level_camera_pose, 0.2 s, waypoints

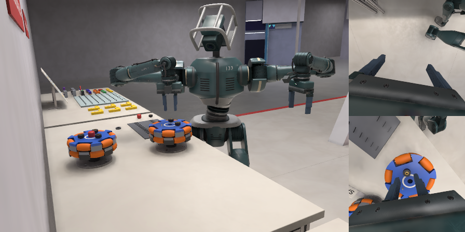R -30 306 1307, 1 100 0, 99 -1 -15, 36. L 532 306 1217, -1 100 0, -19 0 98, 110. Base. Camera 480, -1 26 97, 100 4 0
R492577577501600500599499485036 L633577554499600500481500598110 B500500500

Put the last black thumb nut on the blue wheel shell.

B502504491
